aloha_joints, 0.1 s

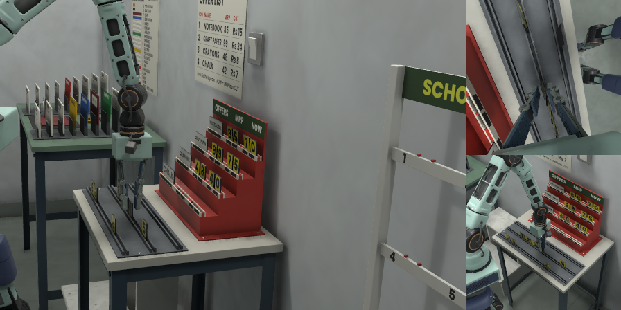R joints -22 44 -9 124 25 15 -116, 403 89 40, 0 -1 -100, -96 -29 1, 21. Torso joints 433. Base. Camera 509 -1495 572, 10 97 -24, 99 -9 5
[-0.386, 0.763, -0.165, 2.157, 0.439, 0.257, -2.029, 0.15, 0.433, 0.000, 0.000, 0.000]

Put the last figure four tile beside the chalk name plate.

[-0.385, 0.763, -0.165, 2.157, 0.436, 0.257, -2.032, 0.00, 0.433, 0.000, 0.000, 0.000]
